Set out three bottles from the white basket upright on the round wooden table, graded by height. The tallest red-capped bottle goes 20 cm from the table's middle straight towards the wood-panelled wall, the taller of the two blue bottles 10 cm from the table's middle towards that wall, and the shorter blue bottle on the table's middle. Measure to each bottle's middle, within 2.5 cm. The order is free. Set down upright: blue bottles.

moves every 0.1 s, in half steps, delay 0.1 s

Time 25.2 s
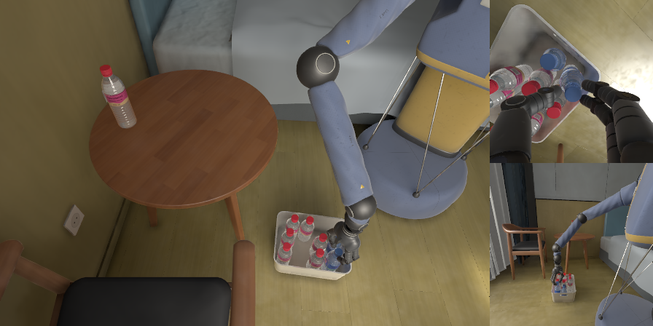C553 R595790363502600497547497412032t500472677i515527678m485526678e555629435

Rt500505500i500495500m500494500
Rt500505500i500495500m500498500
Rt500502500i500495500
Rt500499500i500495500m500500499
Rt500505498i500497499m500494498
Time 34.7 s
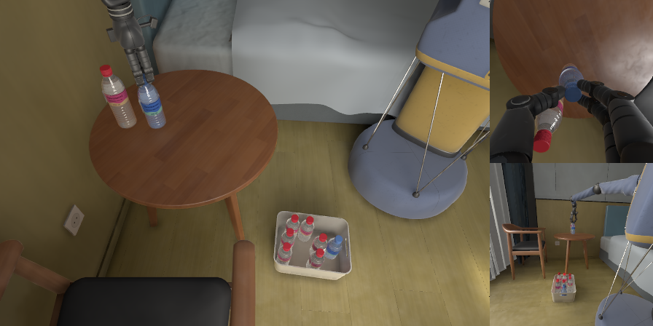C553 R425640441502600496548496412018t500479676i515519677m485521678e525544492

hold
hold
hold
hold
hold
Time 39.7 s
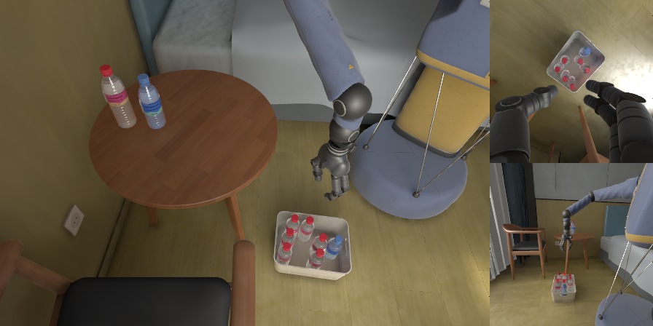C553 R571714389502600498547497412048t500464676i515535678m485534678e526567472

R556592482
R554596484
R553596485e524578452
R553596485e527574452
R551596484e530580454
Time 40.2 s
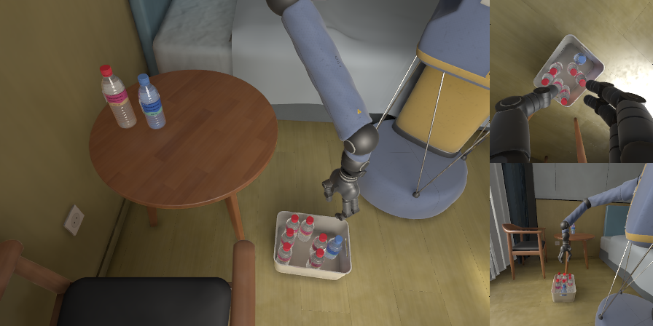C553 R585740384502600497547497412048t500464676i515535678m485534678e531587457

R547598486e533582457
R546598487e536582460
R542598489e537580464
R536594492e534582477
R529584494e526596504
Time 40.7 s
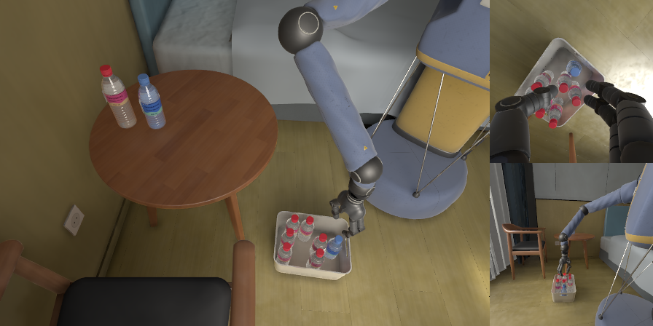C553 R597767380502600498547497412048t500464676i515535678m485534678e541607445

R520570496e519586514
R510554498
R505534497
R503520500
hold
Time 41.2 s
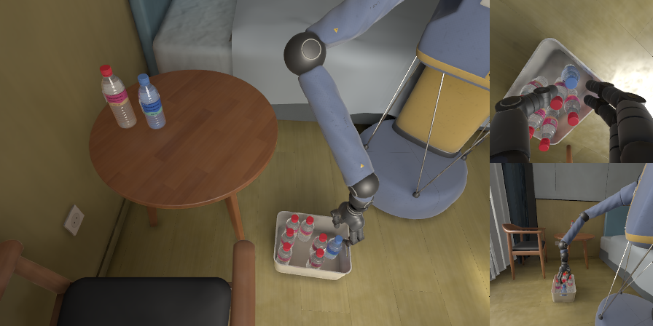C553 R600783379502600497547497412048t500464676i515535678m485534678e546624445

hold
hold
R499508501
R499520501
R500534503
R501542501
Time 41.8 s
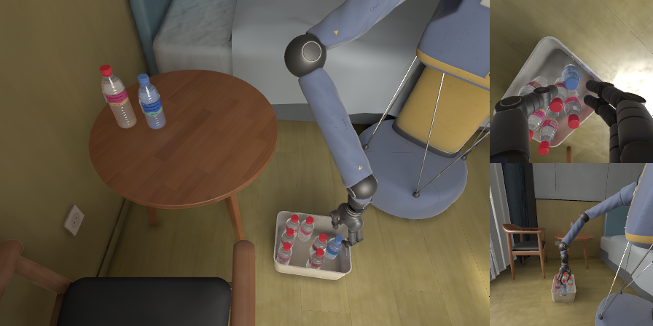C553 R600786380502600497547497412048t500464676i515535678m485534678e547627445

R501542501
R503536503t500503500i500497500m500497500
R500526500t500505499m500496499e510528506
R500518500t500502500m500497500e507524507
Rt500505499i500496500m500496499
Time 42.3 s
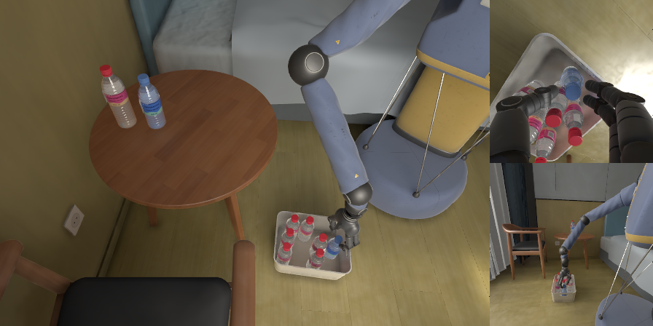C553 R600796380502600497547497412044t500467676i515533678m485533678e551635445

R500500500t500511497i500491498m500491498
Rt500503501i500497501m500497501
Rt500502501i500497501m500497501
Rt500501502i500498501m500498501
Rt500504500i500495500m500496500
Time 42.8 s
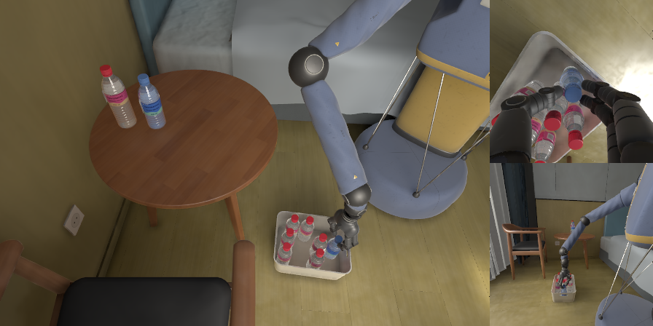C553 R600797380502600497547496412032t500473676i515527678m485527678e551636446

Rt500504500i500495500m500495500
Rt500504500i500495500m500496500
Rt500504500i500495500m500501500
Rt500499500i500495500m500501500
Rt500503499i500498499m500496499
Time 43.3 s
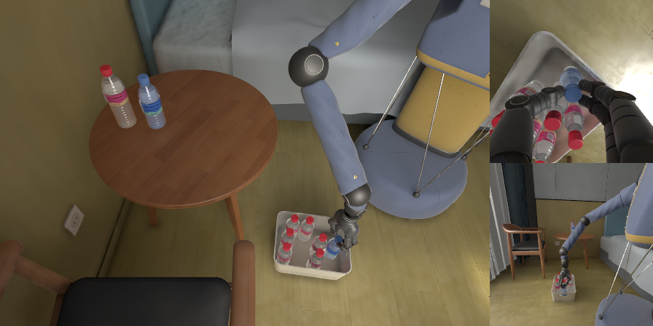C553 R600797380502600497547496412022t500478677i515521678m485523678e551636446

Rt500511496i500492497m500490497
Rt500513496m500490497
R501490501t500514495i500491497m500490497
R500480500i500490496m500489496
R501470499t500514494i500489496m500488496
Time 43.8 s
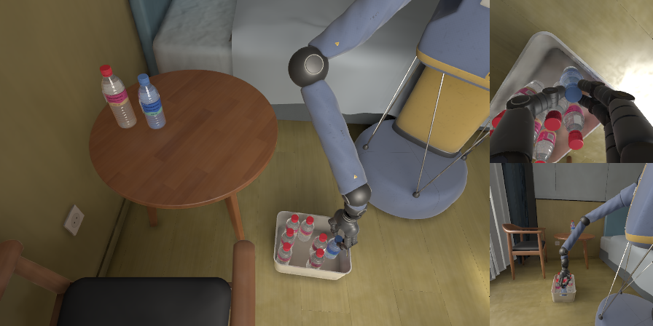C553 R600797380502600497547496412019t500479676i515520678m485522678e551636446

R501460499t500516493i500487495m500486495
R500448500t500518492i500486495m500484495
R500440500t500519492i500485494m500483494e483464501
R501440499e484464500
R500444500e487468499
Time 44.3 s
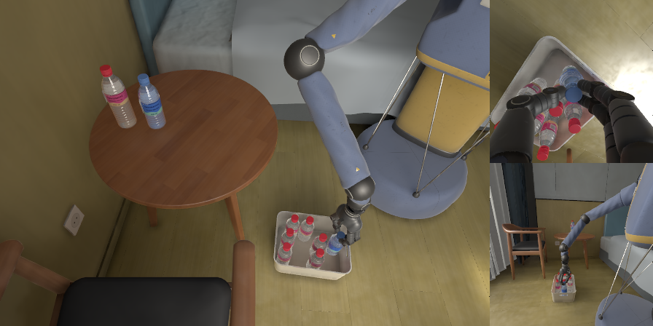C553 R600787380502600497547496412018t500480676i515520678m485522678e547629447

R500458500
R501468499
R501484501
hold
R500496500
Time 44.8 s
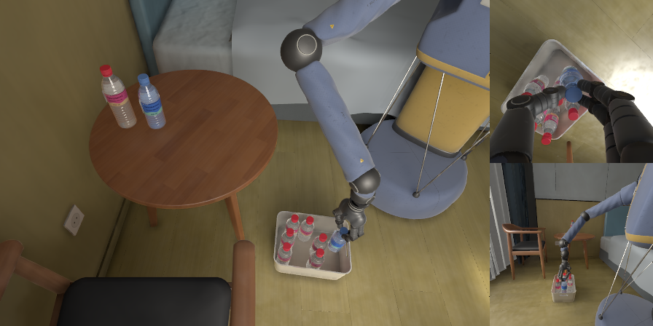C553 R600777380502600497547496412018t500480676i515519677m485522678e544623448

hold
hold
hold
hold
R500484500
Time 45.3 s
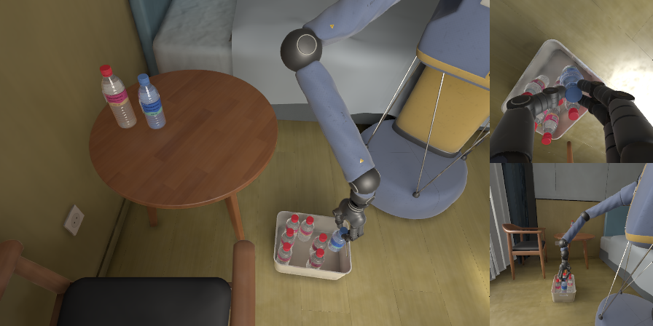C553 R600777380502600497547496412018t500480676i515519677m485522678e544623448

R500468500
R501450499
R501434499e486460501
R500414500e480442501
R497398500e478438507
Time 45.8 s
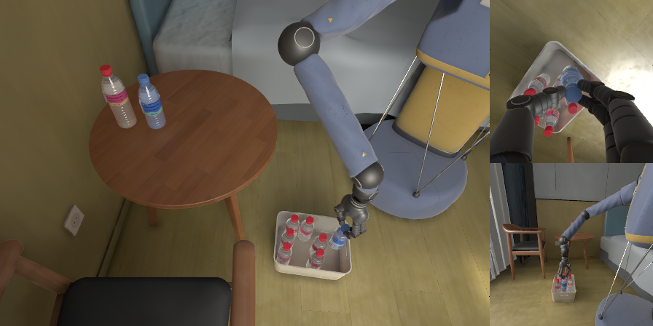C553 R600768380502600497547496412018t500480676i515519677m485522678e541618449

R490390505e474430514
R481386510e472426523
R472386510e471424530
R467390513e474426533
R463392515
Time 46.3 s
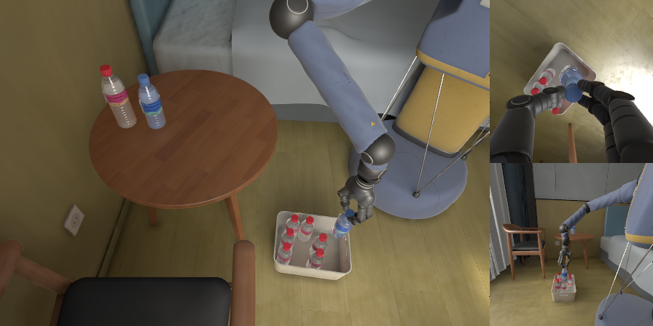C553 R596741381501600496547496412018t500480676i515519677m485522678e534599454

R461394516
R460394515
R457394515
R456394517
R456394517e487422545
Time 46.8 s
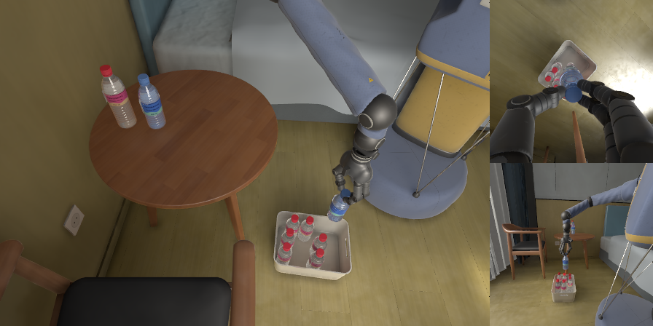C553 R586713386502600496547496412018t500480676i515519677m485522678e527580467

R456396517e489424549
R456396517e490434553
R453398520e491442559
R453394517e493440556
R452398518e497446551
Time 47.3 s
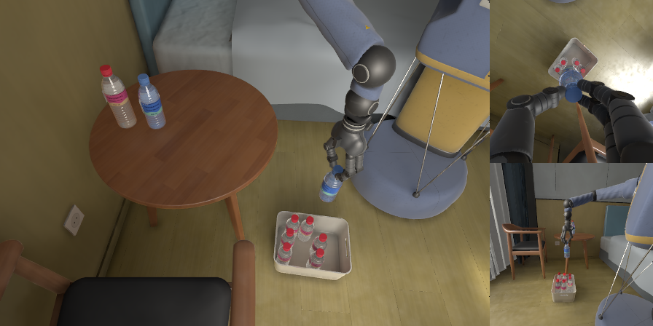C553 R573686391502600496547496412018t500480676i515519677m485522678e524561482

R450400520e499448552
R449400519e500450554
R446398522e502454555
R445402523e503458554
R442404523e505460552
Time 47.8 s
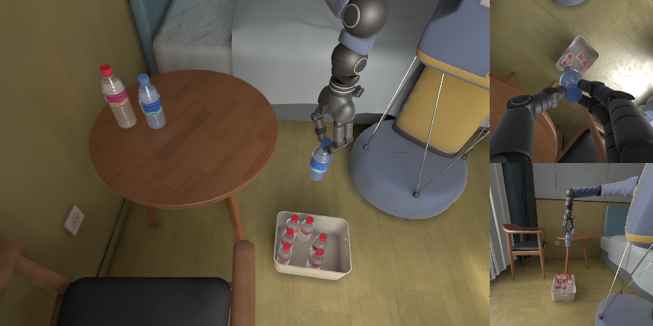C553 R559660396502600496547496412018t500480676i515519677m485522678e523547498

R438408525e506464551
R432414525e506468548
R424422529e504476549
R418432532e507474546
R413444535e515456543
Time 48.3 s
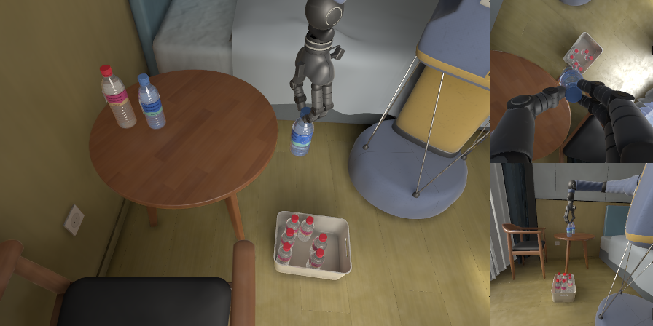C553 R541638403502600496548496412018t500480676i515519677m485522678e524537512

R409450537501498501500e525432538
R405456538e529426531
R402464538e519454527
R400470540e507484525
R400476540e501500520
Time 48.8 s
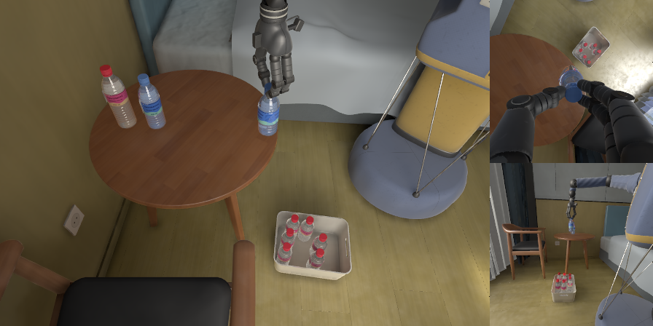C553 R516626413502600497548496413018t500480676i515519677m485522678e530523522

R400480540e499506513
R400484540e498508509
R400490540500500503500e496510502
R400496540e496510496
R400506540e494514486
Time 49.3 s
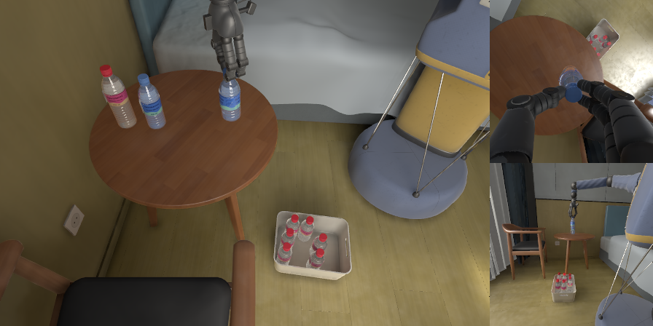C553 R488622424503600496548496413018t500480676i515519677m485522678e530523526

R400516540e492518482
R406528537e487526475
R410540535e486532471
R421554532e481546473
R436560526
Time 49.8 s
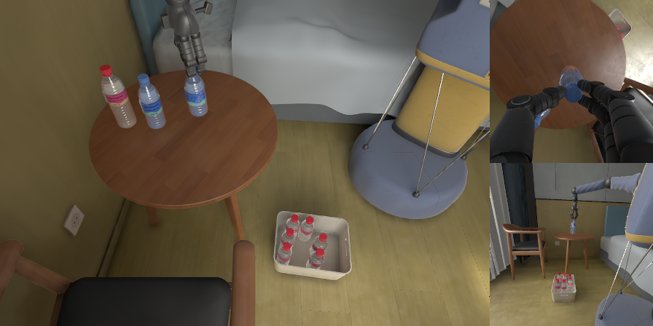C553 R461629435503600497548496413018t500480676i515519677m485522678e528528522

R457558518
R475552510t500518492i500486495m500483493
R492540503
R499528501
R503512500
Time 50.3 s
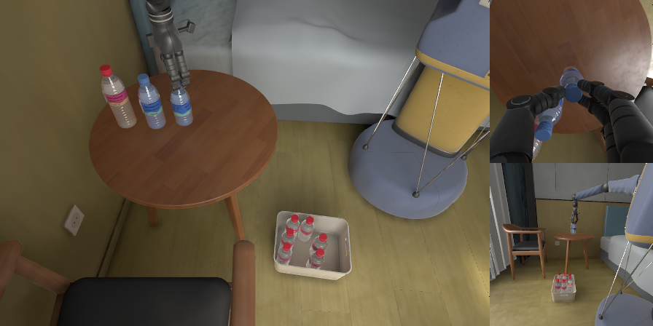C553 R450644439502600497548496412018t500480676i515519677m485522678e525537519

hold
hold
hold
hold
hold
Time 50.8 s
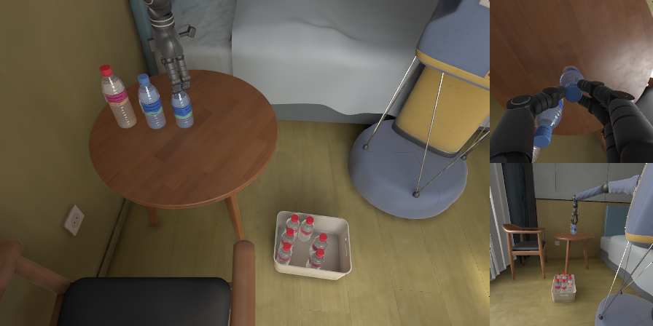C553 R450646439502600497548497412018t500480676i515519677m485522677e524538520

R504494501
hold
hold
hold
R504496498
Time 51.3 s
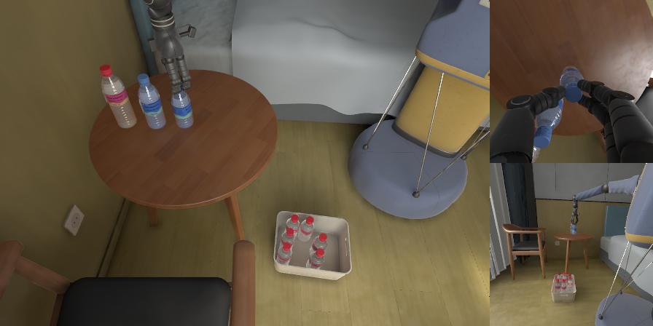C553 R450646439502600497548497412018t500480676i515519677m485522677e524538520

R503500500
R504502501
R504504501
R503502500
R503502500
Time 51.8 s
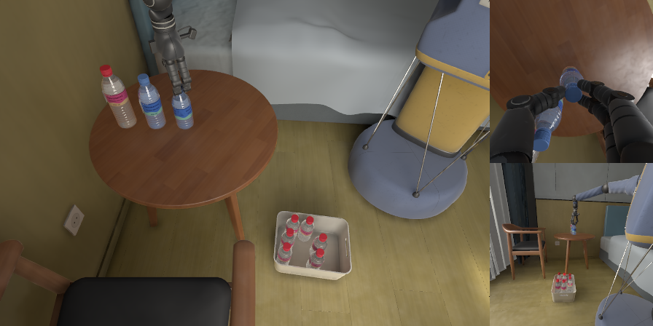C553 R451648439502600497548497412018t500480676i515519677m485522677e524539520

R503500500
R503494500
hold
hold
hold
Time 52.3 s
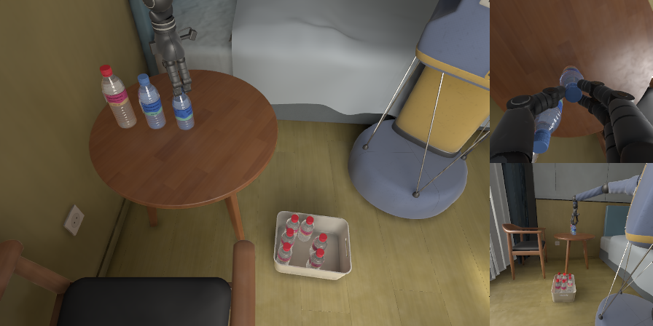C553 R451648439502600497548497412018t500480676i515519677m485522677e524540520

hold
R501494501
R501496501t500516494i500488496m500485495
Rt500507498i500495499m500494498
Rt500499500i500501500m500501500
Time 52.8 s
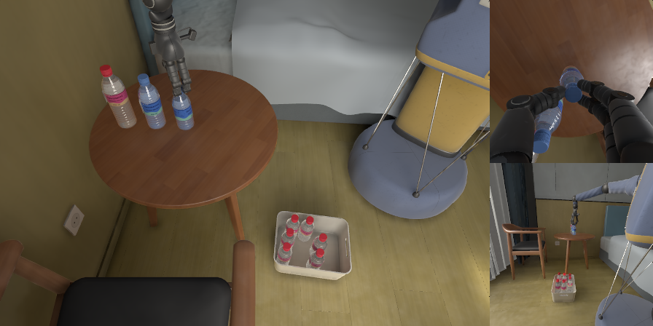C553 R450648439502600497548497412018t500480676i515519677m485522677e524540520

Rt500498500i500502500m500502500
Rt500497500i500503500m500503500
Rt500497500i500504500m500503500
Rt500497500m500503500
Ri500503500
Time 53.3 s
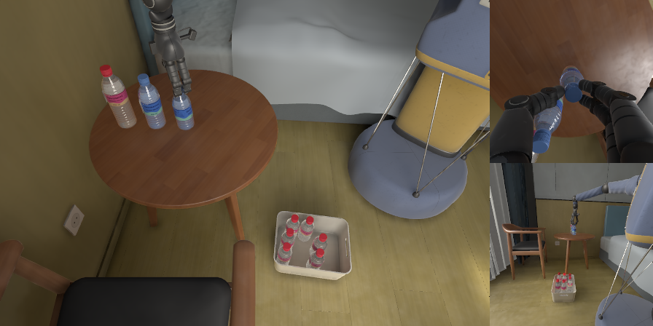C553 R450648439502600497548497412025t500476676i515523678m485525678e524540520

Rm500499500
Rm500499500
Rt500497500i500502500m500501500
R504488501t500488500i500511500m500510500
R506476502t500480500i500519500m500519500
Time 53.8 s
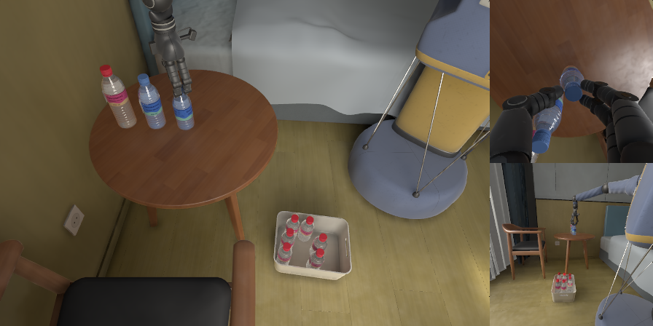C553 R450648439502600497548497412030t500474676i515526678m485526678e524540520

R509458502t500483500i500517500m500517500
R514444505i500511500
R529432510t500496500
R548426516
R567432524e515472553
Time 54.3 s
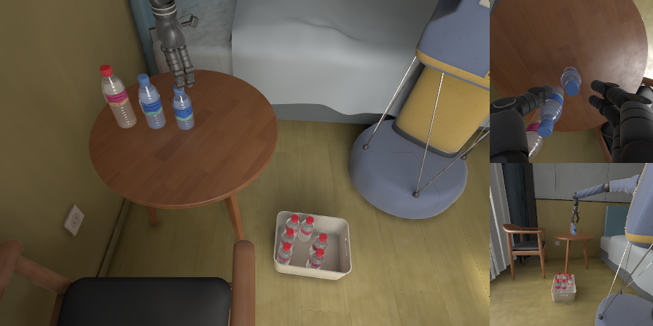C553 R454638440501600497548497412068t500454676i515545678m485545678e525535524

R581442529e515478564
R587454532e514490569
R582464528e512498562
R571474525e510500546
R559480521e509496535
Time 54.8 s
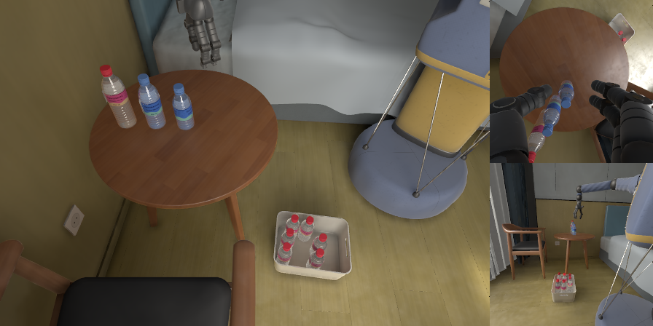C553 R473624447500600496548497413069t500453676i515545678m485545678e530530543

R545486516e509494524
R532490512e505496512
R517492505e502500504
R507494501e499502499
Re498502496
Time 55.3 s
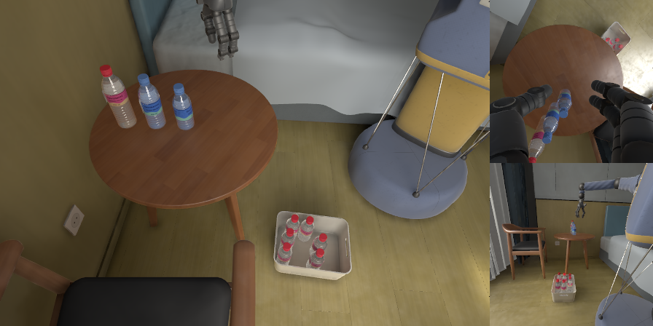C553 R483621451501600497548497412069t500453676i515545678m485545678e532528550

hold
hold
hold
hold
hold
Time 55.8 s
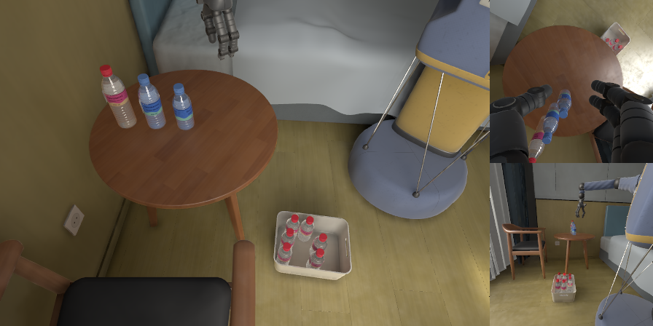C553 R483621451501600497548496412069t500453676i515545678m485545678e532528550

hold
hold
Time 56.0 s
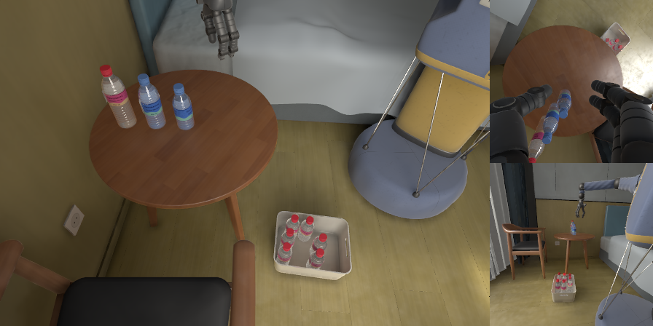C553 R483621451501600497548496412069t500453676i515545678m485545678e532528550

hold
hold
hold
hold
hold
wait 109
done
